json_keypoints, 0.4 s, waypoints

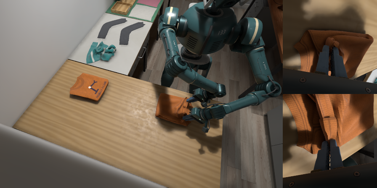R 342 19 837, 0 -55 -84, -9 -83 55, 4. L 472 5 835, -2 -55 -84, -8 -83 55, 6. Base. Camera 836 -205 1673, -49 -10 -87, -22 97 1
{"right": {"points": [341.7, 84.8, 937.5, 342.6, 28.8, 830.7, 340.4, 8.9, 843.8]}, "left": {"points": [473.9, 70.3, 935.2, 470.9, -6.3, 842.0, 473.1, 15.7, 827.6]}, "base": [0.0, 0.0, 0.000]}

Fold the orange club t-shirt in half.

{"right": {"points": [343.2, 95.2, 919.5, 343.5, 35.6, 814.7, 341.4, 16.2, 828.4]}, "left": {"points": [474.4, 81.2, 918.1, 471.1, 1.9, 827.2, 473.2, 23.0, 812.4]}, "base": [-0.1, 0.2, 0.000]}
